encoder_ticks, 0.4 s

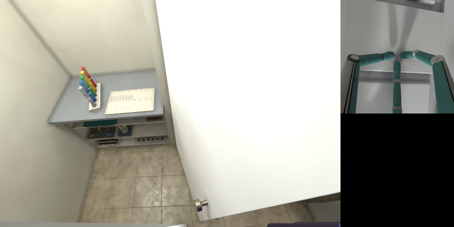R joints 77 7 -83 89 11 -64 7, 790 211 150, 84 33 -42, -16 91 39, 14, tips 0 -13 200, 11 7 199, -13 7 201. Torso joints 276. Base. Camera 904 476 998, 6 -59 -81, -100 2 -9
2921,2126,1107,3057,2178,1319,2125,14,0,-13,200,11,7,199,-13,7,201,276,0,0,2048

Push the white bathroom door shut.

2946,2056,1109,2881,2197,1396,2102,16,0,-13,200,11,7,200,-14,9,200,276,0,0,2048
